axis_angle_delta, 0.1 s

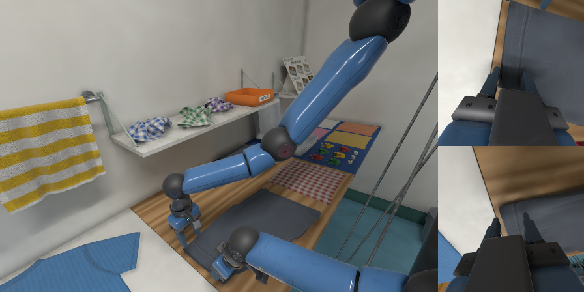R 574 -79 844, -5 -8 -100, -53 -85 9, 49. L 456 -8 811, 36 -31 -88, -53 -85 9, 50. Base. Camera 348 402 1408, 19 -89 -41, -98 -18 -6

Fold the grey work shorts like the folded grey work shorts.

right position: 0.0 0.0 -1.4; rotation: 0.21 -0.20 -0.96 0.1
left position: 0.0 0.0 0.1; rotation: -0.65 -0.72 0.25 0.1
base: 0.0 0.0 0.0
